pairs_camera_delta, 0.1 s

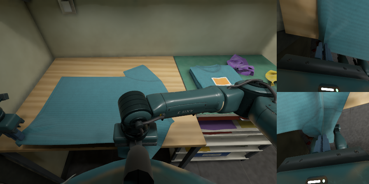R -6 180 431, 1 69 72, 100 -3 1, 4. L -442 167 501, 0 69 72, 100 0 0, 6. Base. Head 0 46. Camera 1362, 0 -70 -72

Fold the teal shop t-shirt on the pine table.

R: position x=+6 y=+5 z=-11 rotation rx=+0.0 ry=-0.3 rz=-0.4 grip=-3 | L: position x=+6 y=+14 z=-15 rotation rx=-0.4 ry=-0.2 rz=-0.2 grip=+1 | base forward=+0 left=+0 turn_left=+0.0 | head pan=+0.1 tilt=+0.2
